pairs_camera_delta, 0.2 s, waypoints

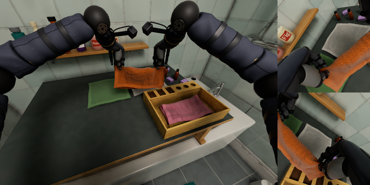R 91 -123 495, 0 77 64, -21 -63 75, 2, tips 16 43 123, 23 59 126, 4 60 125, -13 53 122, -28 55 109. L -91 -122 511, -2 77 63, -19 62 -76, 0, tips 17 -44 122, 20 -62 126, 4 -58 125, -13 -54 121, -28 -55 109. Base. Head 0 40. Camera 462, 0 -76 -64

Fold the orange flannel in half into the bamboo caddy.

R: position x=-2 y=+0 z=+0 rotation rx=+0.0 ry=+0.1 rz=-0.1 grip=-2 thumb thumb_x=+3 thumb_y=+27 thumb_z=-14 index index_x=-3 index_y=-19 index_z=-8 middle middle_x=+0 middle_y=-9 middle_z=-4 ring ring_x=+0 ring_y=+0 ring_z=+0 little little_x=+0 little_y=+0 little_z=+0 | L: position x=-3 y=+1 z=+0 rotation rx=+0.0 ry=+0.1 rz=-0.1 grip=-1 thumb thumb_x=+2 thumb_y=-23 thumb_z=-12 index index_x=-1 index_y=+20 index_z=-7 middle middle_x=+0 middle_y=+8 middle_z=-4 ring ring_x=+0 ring_y=+0 ring_z=+0 little little_x=+0 little_y=+0 little_z=+0 | base forward=+0 left=+0 turn_left=+0.1 | head pan=+0.1 tilt=+0.1
